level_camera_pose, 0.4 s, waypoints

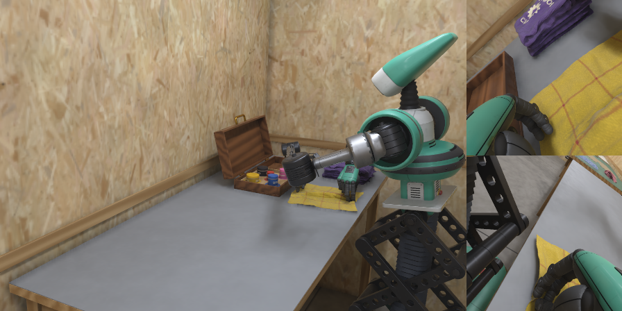R 499 676 1841, 8 100 -5, -49 0 -87, 0, tips 14 44 122, 23 56 124, 5 55 123, -10 43 56, -22 42 51. L 298 668 1948, 1 100 2, -42 2 -91, 28, tips 15 -25 125, 24 -68 125, 6 -68 126, -10 -41 66, -21 -39 60. Base. Camera 690, 1 26 96, 100 -2 0
R625669710508600495451500413000t500500500i500500500m500500500r500500500l500500500 L575667737501600502458502409028t500500500i500500500m500500500r500500500l500500500 B500500500

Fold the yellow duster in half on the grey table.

R625670710509600495451500413000t505526486i498487495m500487494r500500499l501499500 L572667731500600502461502408029
